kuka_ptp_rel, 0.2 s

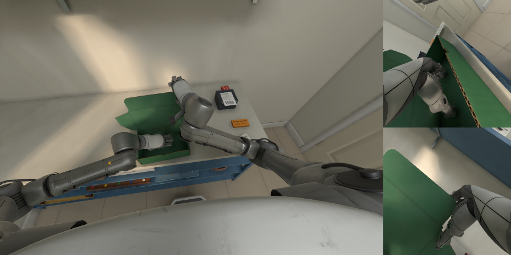R joints 30 20 -53 126 -19 -80 51, 580 -7 1053, 55 11 -83, 79 25 55, 104, tips 9 -10 133, 25 112 135, 6 112 136, -12 113 131. L joints 23 51 -65 125 27 -41 -12, 468 111 817, 36 -1 -93, -10 99 -5, 91, tips 10 3 133, 23 -104 135, 7 -104 135, -11 -105 131. Torso joints 793. Base. Head -8 56. Camera 122 -10 1479, 55 -8 -83, -14 -99 0

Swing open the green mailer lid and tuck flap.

R: PTP_REL {A1 1.02, A2 -6.37, A3 -3.05, A4 -7.29, A5 -10.07, A6 -2.51, A7 6.43}
L: PTP_REL {A1 0.07, A2 0.04, A3 0.03, A4 0.14, A5 0.05, A6 -0.14, A7 0.07}
L: GRIP(89.4)
SET_torso({t1 -1.1})
